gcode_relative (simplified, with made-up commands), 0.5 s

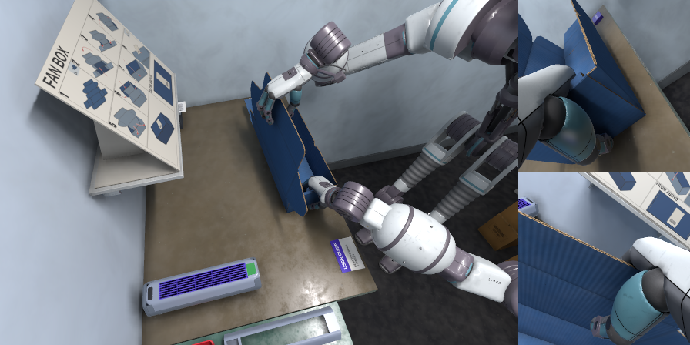R 592 -342 279, 13 -4 -99, 94 -30 14, 28, tips 21 34 153, 30 82 155, 6 82 155. L 573 -143 23, 19 -14 -97, 21 97 -10, 8, tips 21 -48 152, 30 -76 152, 6 -78 152. Base. Camera 967 203 846, -29 -54 -79, -86 51 -3

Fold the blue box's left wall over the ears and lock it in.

T1 G91 G1 X-12.4 Y1.6 Z78.6 A3.4 B10.1 C17.3 S26.7
T1 M100 (thumb) 0.2 1.0 -0.3
T2 G91 G1 X0.0 Y0.0 Z0.0 A0.0 B0.0 C0.0 S0.0
